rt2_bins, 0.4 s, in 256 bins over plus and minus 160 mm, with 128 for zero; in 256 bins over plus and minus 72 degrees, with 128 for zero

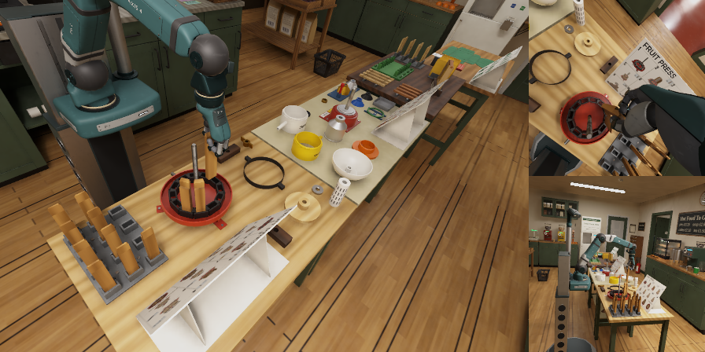R 543 74 1127, -61 1 -79, 79 -2 -61, 0, tips 18 53 118, 23 62 91, 5 63 94. Base. Camera 989 -294 1585, -38 59 -71, 75 65 13

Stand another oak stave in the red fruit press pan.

0 128 130 57 128 127 130 254 128 128 128 128 128 128 128 128 128 128 128 128
